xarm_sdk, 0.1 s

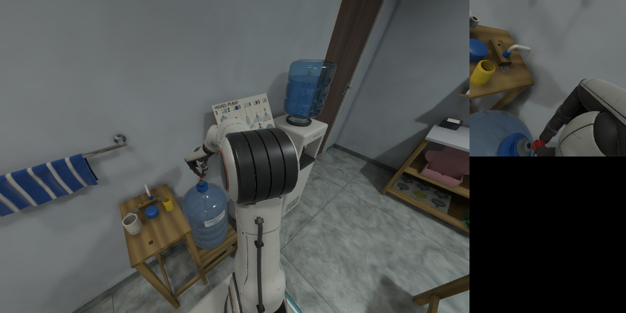R 610 -122 129, 7 -13 -99, 86 51 -1, 0, tips 21 51 177, 23 80 179, 9 63 92, -14 60 82, -31 59 74. Base. Camera 11 103 698, 64 -48 -60, -60 -80 0
arm.set_servo_cartesian([610.5, -122.2, 129.0, -179.6, 8.6, 120.5])
arm.set_gripper_position(0)
arm.move_thumb(21.4, 51.2, 177.0)
arm.move_index(22.6, 79.9, 178.7)
arm.move_middle(9.1, 63.3, 91.6)
arm.move_ring(-14.1, 60.2, 81.5)
arm.move_little(-30.8, 58.9, 74.2)
base.move(0.0, 0.0, 0.0)

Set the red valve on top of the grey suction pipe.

arm.set_servo_cartesian([610.9, -117.0, 127.3, -179.7, 8.6, 120.5])
arm.move_thumb(22.3, 58.6, 175.1)
arm.move_index(23.6, 72.7, 176.6)
arm.move_middle(9.1, 63.2, 91.2)
arm.move_ring(-14.2, 60.5, 81.3)
arm.move_little(-30.3, 58.9, 74.2)
base.move(0.0, -0.1, 0.0)
